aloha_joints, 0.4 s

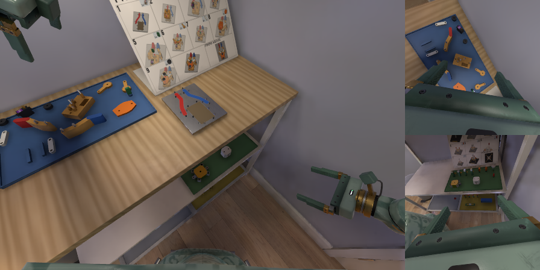R joints -28 57 7 107 134 -40 98, 381 -344 697, 55 65 -52, 77 -64 2, 110. L joints 123 47 -92 90 134 -149 2, 583 374 1052, 16 48 -86, 99 -9 13, 110. Torso joints 216. Base. Camera 193 1 1237, 57 1 -82, 2 -100 0
[2.140, 0.817, -1.606, 1.564, 2.342, -2.593, 0.037, 1.00, -0.487, 0.994, 0.129, 1.860, 2.333, -0.695, 1.714, 1.00, 0.216, 0.000, 0.000, 0.000]

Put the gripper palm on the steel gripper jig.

[2.202, 0.815, -1.771, 1.589, 2.329, -2.738, 0.038, 1.00, -0.486, 0.994, 0.129, 1.860, 2.333, -0.695, 1.714, 1.00, 0.215, 0.000, 0.000, 0.000]
